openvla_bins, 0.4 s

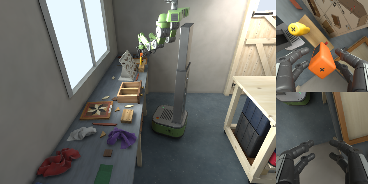R 227 -615 2533, 9 87 49, -92 -12 38, 36, tips 19 -26 147, 18 26 147, -18 26 147, -18 -26 146. L 52 -505 2233, 3 86 51, -64 -38 67, 61, tips 18 38 146, 18 -38 146, -18 -38 146, -18 38 147. Base. Camera 1729, -5 -86 -51

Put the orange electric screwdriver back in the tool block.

128 128 128 128 128 128 73 128 128 128 128 128 128 128 128 128 128 128 128 126 99 111 129 128 128 122 128 128 128 128 128 128 128 128 128 128 128 128 128 128 128
